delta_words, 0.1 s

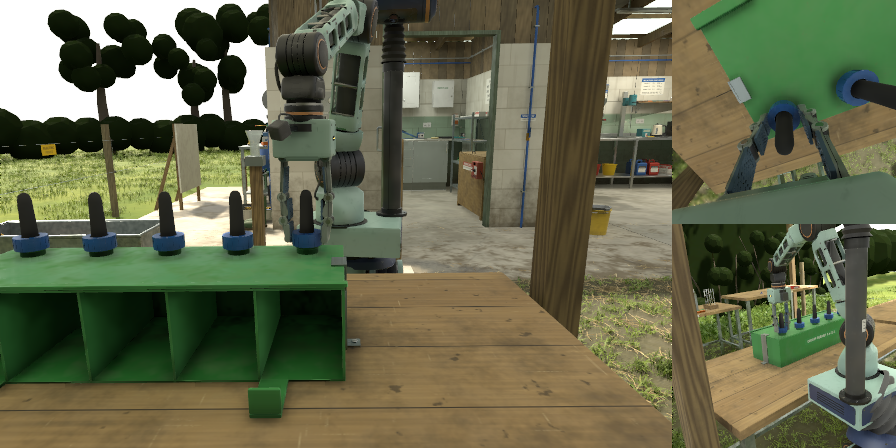R -52 170 735, 0 100 0, -99 0 14, 49. Base. Camera 350, 0 21 98, 100 1 0

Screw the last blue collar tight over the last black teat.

R down 2 open 12 B500500500
